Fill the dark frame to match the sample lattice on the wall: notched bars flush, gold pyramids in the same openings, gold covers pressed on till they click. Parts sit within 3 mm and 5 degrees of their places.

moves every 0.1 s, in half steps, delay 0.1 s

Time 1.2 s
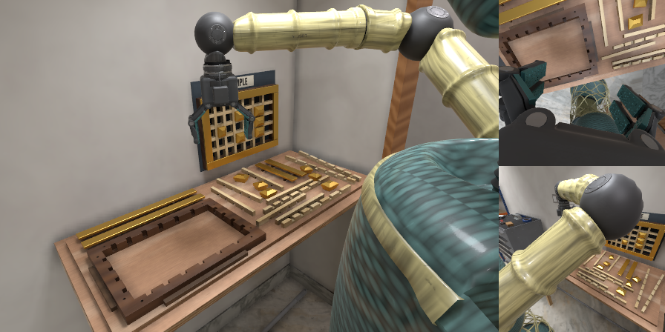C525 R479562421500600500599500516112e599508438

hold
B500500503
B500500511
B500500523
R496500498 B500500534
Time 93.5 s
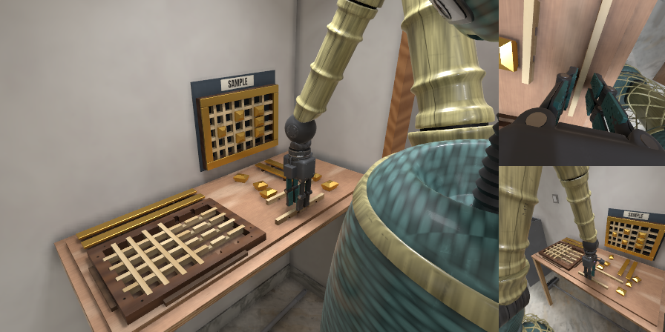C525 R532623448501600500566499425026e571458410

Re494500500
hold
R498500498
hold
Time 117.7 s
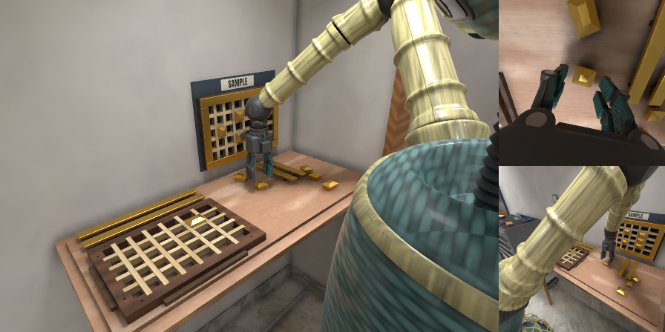C525 R504618489501600500587499549056e589484450

R502512500
R500506498
R498502498
hold
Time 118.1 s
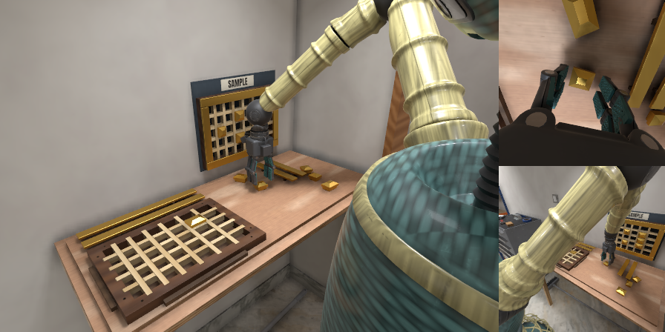C525 R504621490501600500587499549056e588486451

R498500500
hold
hold
R500508498500502500500
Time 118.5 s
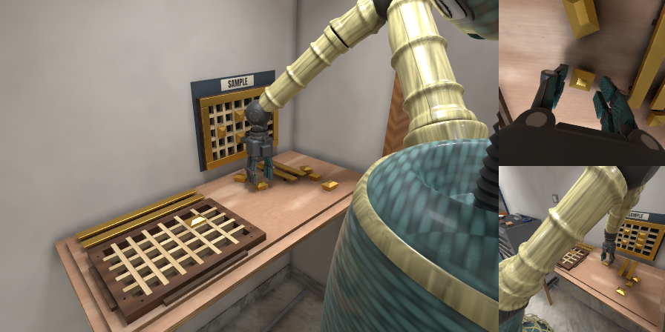C525 R504621490501600500587499549056e587486451

R500516500
R500520500
R500518500
R502512498
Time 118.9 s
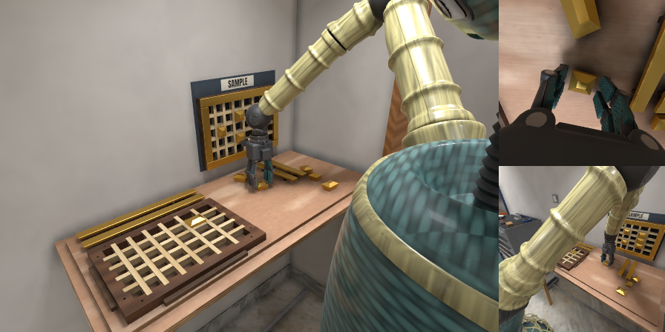C525 R504625490501600500588499548056e585487452

R500506498
R500504500
hold
hold
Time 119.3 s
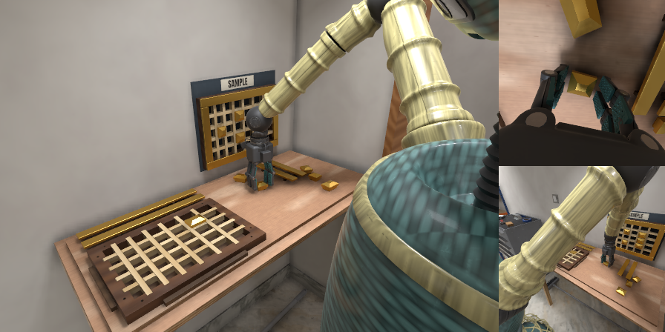C525 R504626490501600500588499548056e585487453

hold
R500498498500500500460
R500498498500500500460
R500500498500500500460
R498500500500500500460
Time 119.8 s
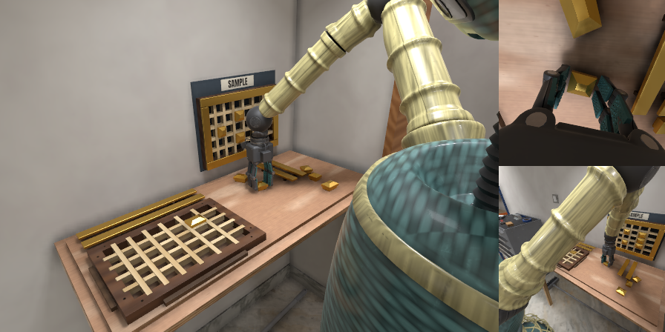C525 R504626490501600500588499548041e585487453

R498500500500500500490
R500500498500500500490
R500494498500500500490
R500482498e512496496
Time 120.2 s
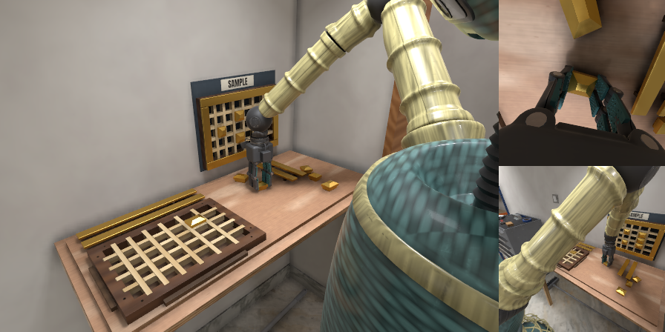C525 R504626490501600500588499548041e585487452

R500468500e518492492
R500456498e520486486
R488446486e514480480
R472444468500498500500e500476474
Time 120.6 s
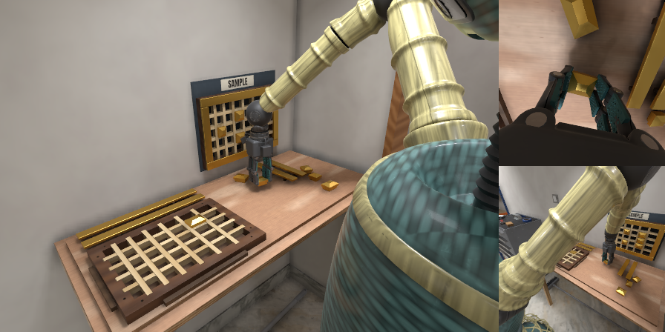C525 R504618489501600500588499548041e589484449

R451456445500494498500e476474472
R433476423500492500500e450476475
R421492411500494500500e434478475
R421498409500494500500e430486477
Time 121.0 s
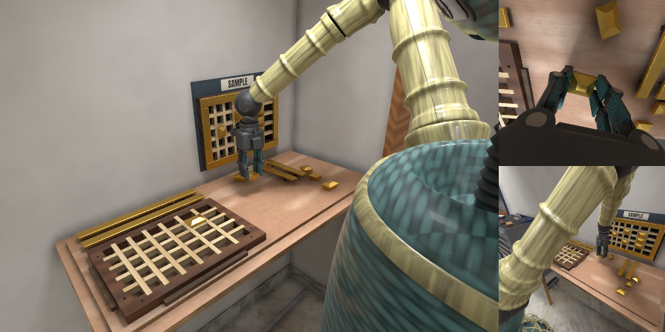C525 R492611476501600501586498552041e578478443

R421500409498492502500e430488475
R421500409498492502500e430490475
R419500409500492500500e428494473
R417500409498492500500
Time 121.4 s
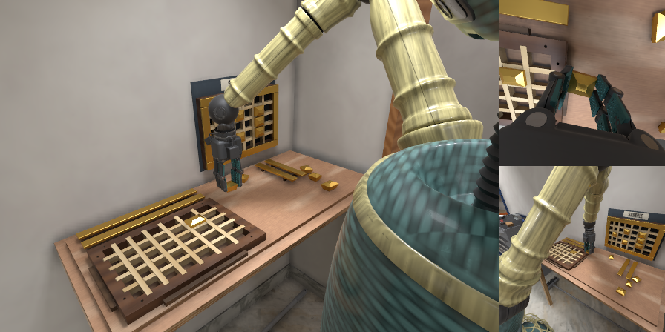C525 R476611458502600501583498556041e566476438

R419500409498492502500
R421500409498494502500e427498465
R421498409500492502500e428502467
R419500409500492502500e427504465
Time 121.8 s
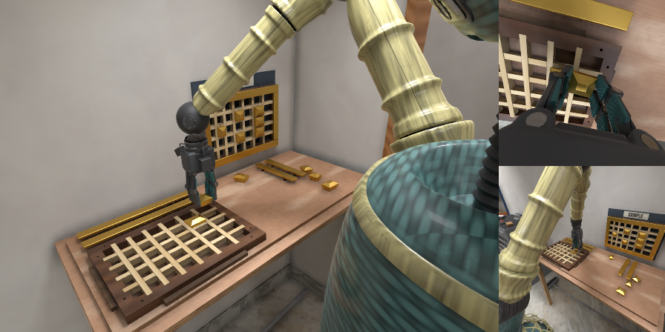C525 R456611436502600501579498561041e544475428

R421502413498494502500
R425504417498494500500
R441512435498494502500
R461528459500496502500
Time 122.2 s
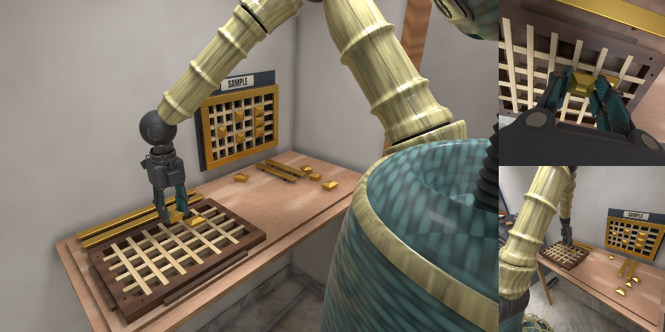C525 R439612417502600501576498565041e529477420

R482532480e470518498
R494526492e484516508
R498516500e492508504
R500510500e494504502
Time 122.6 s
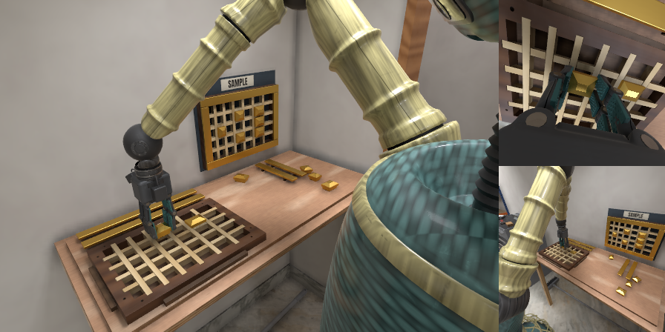C525 R435618413501600501575498566041e524480420

Re496502500
R500502500
R502500502
hold
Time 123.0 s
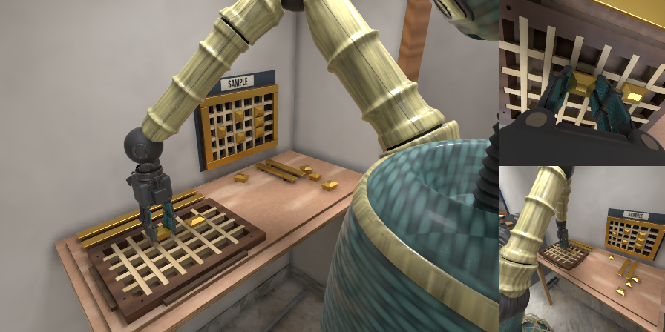C525 R435619413501600501575499566041e523480420

hold
R500504500
R500508500
R500510500
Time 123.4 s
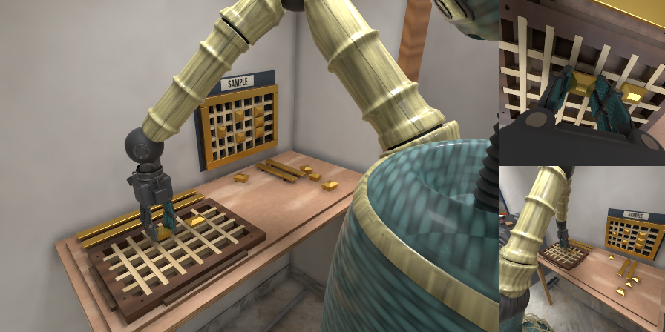C525 R435620413501600501575499566041e523480420

R500510500
R500512500
R500514500
R500512500
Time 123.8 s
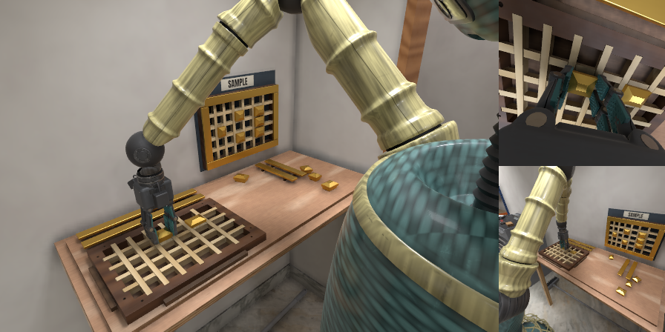C525 R435623413501600501575499566041e521481420

R500506500
R500504500
hold
R500504498500498500500
hold
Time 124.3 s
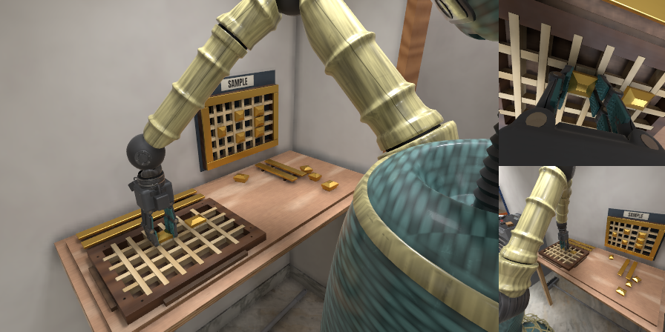C525 R435623413501600501575499566041e521482420

hold
R500504498500500500510
R500502498
hold
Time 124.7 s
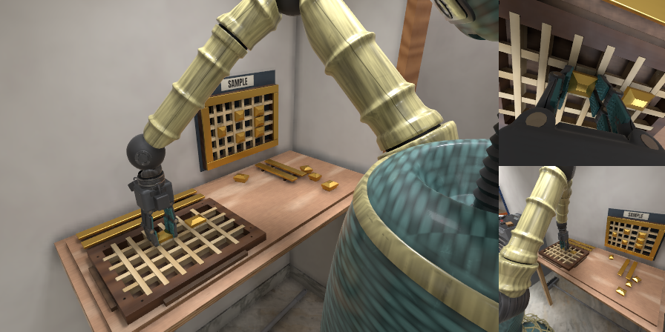C525 R435624413501600500574499567050e521482420

hold
R502500502
hold
hold
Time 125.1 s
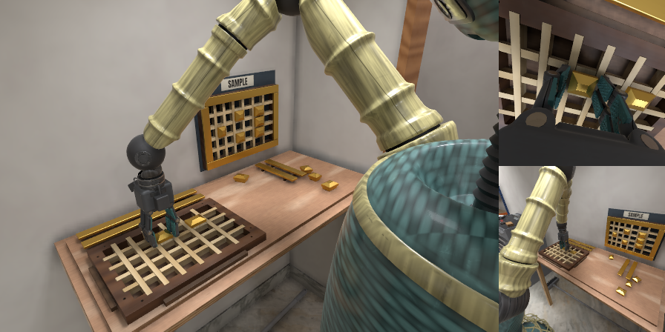C525 R435624413501600500574499567051e521482420

hold
R500488500
R504474504
R522458516
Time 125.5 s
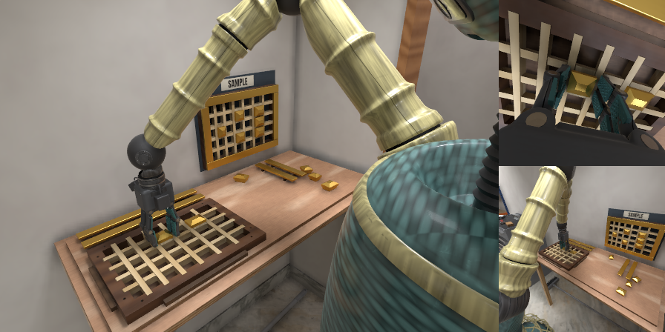C525 R435622414501600500574499567051e523480420

R547454533500500500497
R573468553e578478531
R589486569e587484541
R597496575e589488543
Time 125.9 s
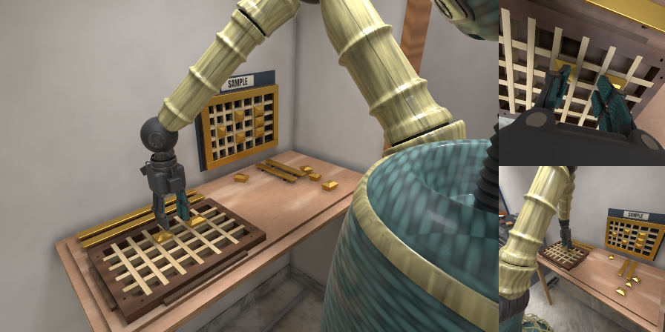C525 R448614423500600500574499567048e540475426

R601498574e591492541
R601500574e593496537
R601500576e595500535
R601500578e596502533
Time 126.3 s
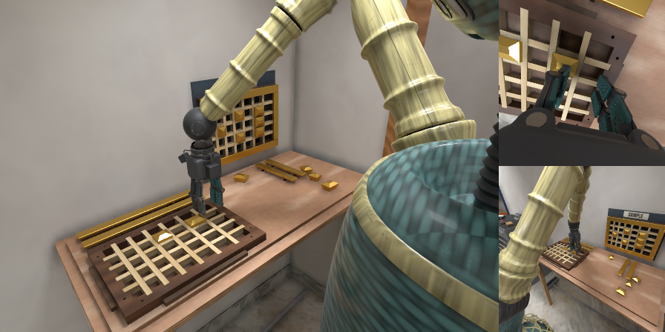C525 R467614437500600500575500567048e556474433

R603500576e596504529
R603500574e598508525
R599498577e596510521
R601500578e598514517
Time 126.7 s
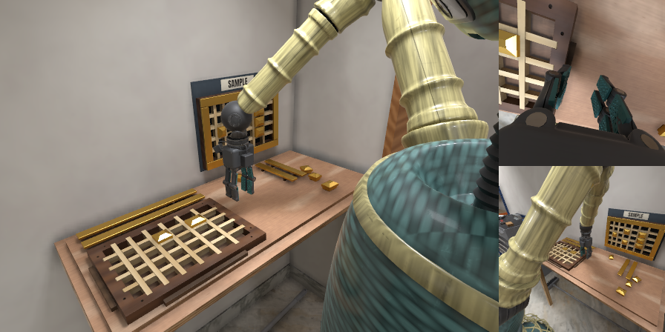C525 R493614456500600500574500567048e585477441

R599500577e594516513
R599500577e594518509
R599498577e592520505
R589498567e578518501
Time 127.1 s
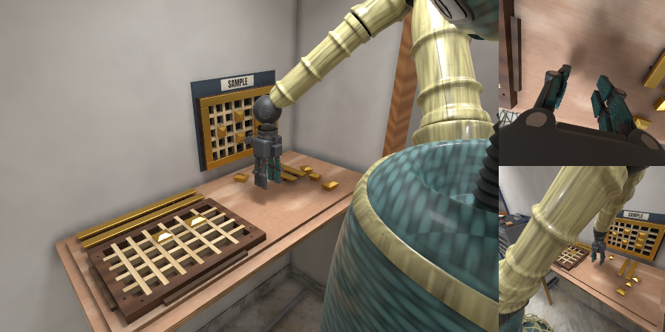C525 R515614473500600500575500567048e607481443

R577500559e540496485
R575500559e481456456
R583496567e451440441
R593494575e457454451
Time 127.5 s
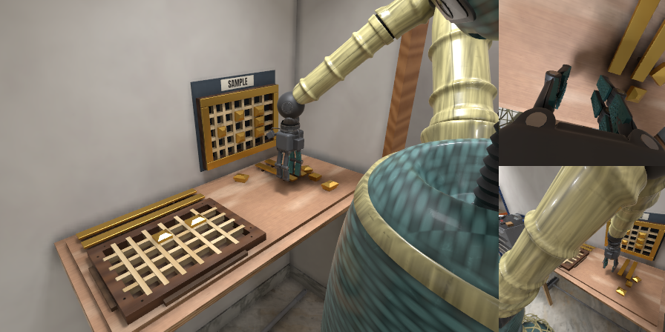C525 R531614485500600499575500567048e611479440

R595496575e474474472
R587506569e480486488
R563520549e466494501
R534528527e452496507
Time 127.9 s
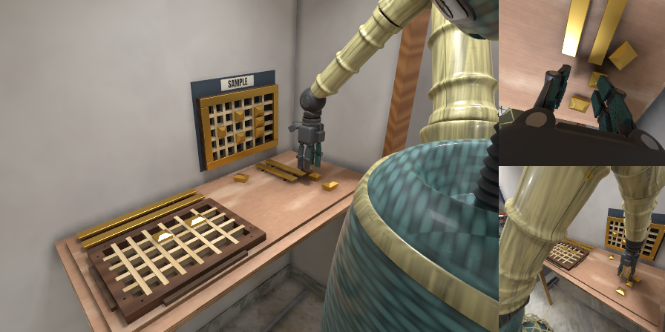C525 R552614500500600499575500567048e606473433

R516526514e454498509
R508520504e466500505
R504512500e472498500
R500504498e478496498
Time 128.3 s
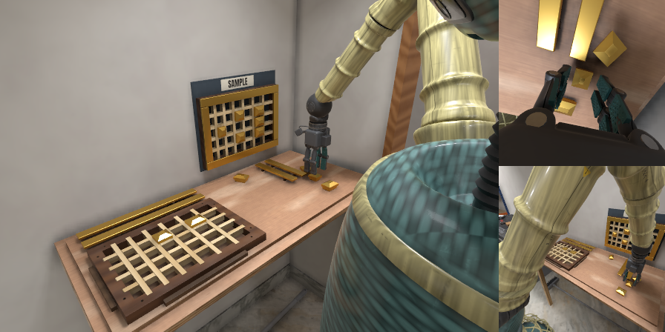C525 R557620504501600500575500567048e597473435

R498500498e488498500
R496500498e496500500
hold
hold
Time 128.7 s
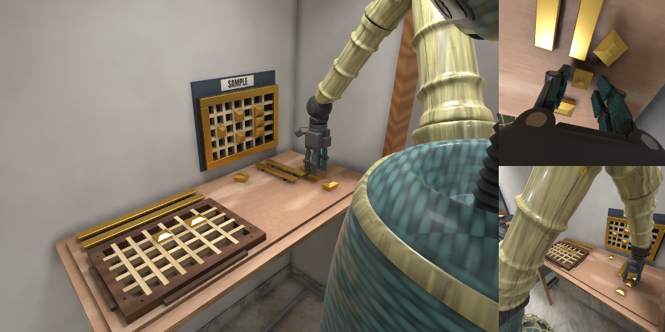C525 R557621504501600500575499567048e595473435

R500508498
R502516498502498500500
R502520500
R502518500
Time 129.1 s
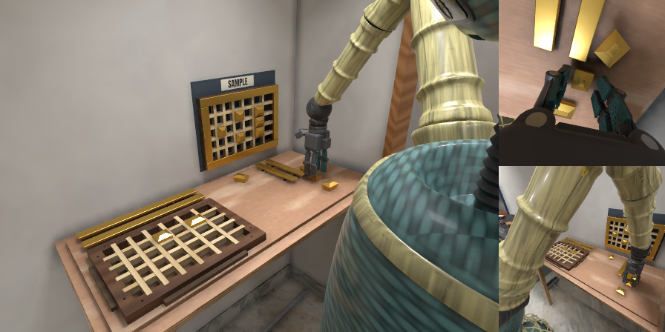C525 R557622504501600501574499567048e594473436

R500512498
R500508498
hold
hold
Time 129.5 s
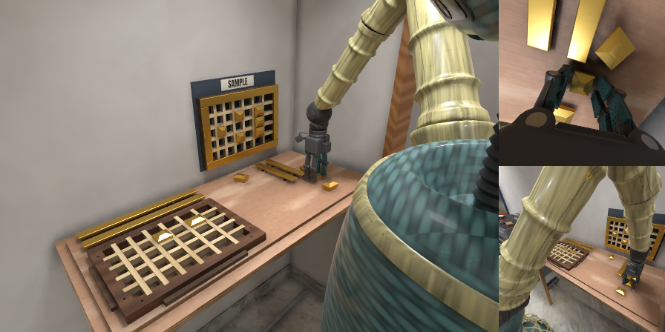C525 R557626504501600501574499567048e593475438

hold
hold
hold
R498498500
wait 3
